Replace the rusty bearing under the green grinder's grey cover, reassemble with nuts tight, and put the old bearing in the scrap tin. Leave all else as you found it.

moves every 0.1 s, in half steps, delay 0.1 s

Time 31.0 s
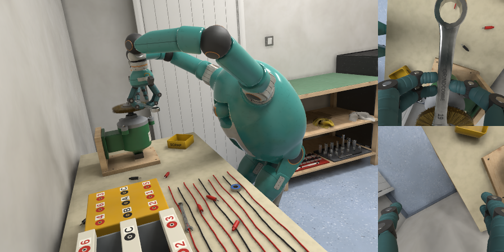C517 R431569604500600501478500402126t500425646i512574647m488574647e470516667 L453558504499600509415504448014t500520630i512489631m488488631e520506462

L485500515
L489500512
L492500511
L490500510
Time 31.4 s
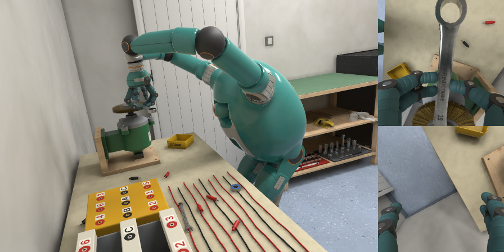C517 R431569604500600501479500402126t500425646i512574647m488574647e470516667 L450559507499600510415504448014t500520630i512488631m488488631e516506465

L490500510
L493500507
L498498502
hold
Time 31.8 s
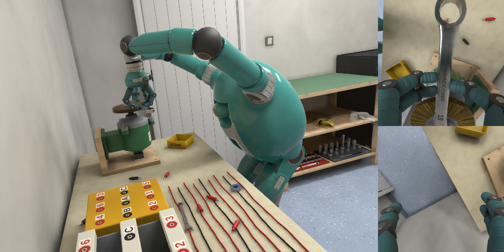C517 R431569604500600501479500402126t500425646i512574647m488574647e470516667 L448559509499600510415504448014t500520630i512489631m488488631e514506467

hold
L495500505t500488494i500509496m500510494
L492500511500498500500t500484491i500512494m500514492
L498500512500492500500t500483490m500514491e498490510
L508498512500486500500t500483490i500513493m500515491
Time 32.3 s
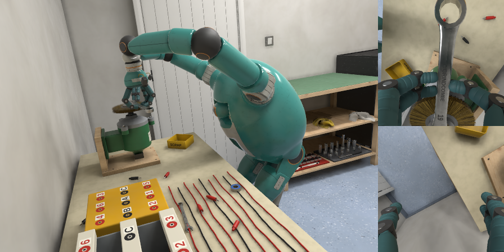C517 R431569604500600501478500402126t500425646i512574647m488574647e470516667 L447559510499600509416504446013t500519629i512489631m488488631e513505468

L514498511500482502500
L516500513500482500500
L519498516500482498500
L521498519500482500500
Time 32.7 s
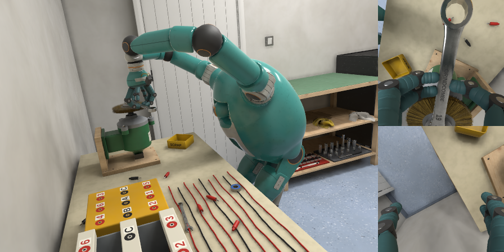C517 R431569604500600501479501402126t500425646i512574647m488574647e470516667 L449559512498600509424504435013t500520630i512490630m488489631e515504468

L524498523500476500500e509496496
L527498528500468500500e505500495
L526498532500466500500
L524498534500466500500e504494503
